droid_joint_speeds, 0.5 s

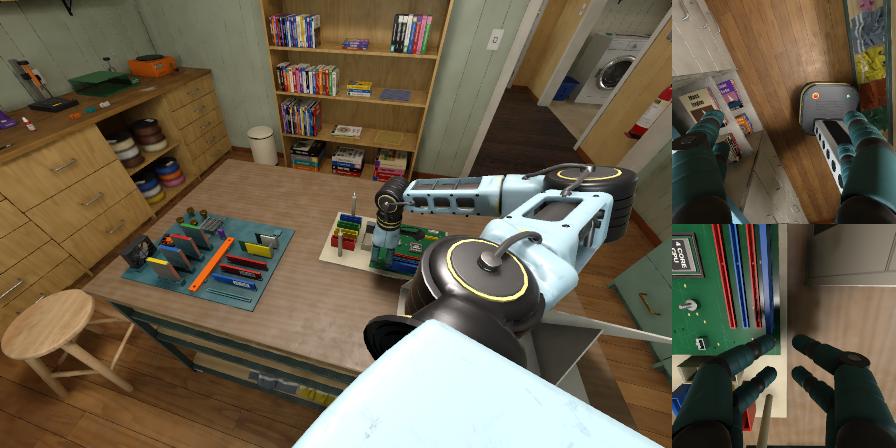R joints 90 116 -115 116 -103 68 73, 253 -516 87, 0 -2 -100, -33 94 -2, 15, tips 19 -16 130, 19 16 131, -19 16 131, -19 -15 131. L joints 99 104 -96 139 -89 93 -55, 299 357 232, 0 0 -100, 0 -100 0, 112, tips 19 66 131, 19 -66 131, -19 -66 131, -19 66 131. Torso joints 754. Base. Head -55 44. Camera 98 -68 658, 41 -59 -70, -82 -57 0

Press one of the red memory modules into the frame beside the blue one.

[0.02, -0.88, 0.04, -0.22, 0.15, 0.02, 0.62, 0.86, 0.000, 0.001, 0.002, 0.000, 0.000, 0.000, 0.000, 0.000, 0.000, 0.000, 0.000, 0.000, 0.00, 0.00, 0.00, 0.00, 0.00, 0.00, 0.00, 0.00, 0.000, 0.000, 0.000, 0.000, 0.000, 0.000, 0.000, 0.000, 0.000, 0.000, 0.000, 0.000, 0.000, 0.000, 0.000, 0.000, 0.00, 0.00]
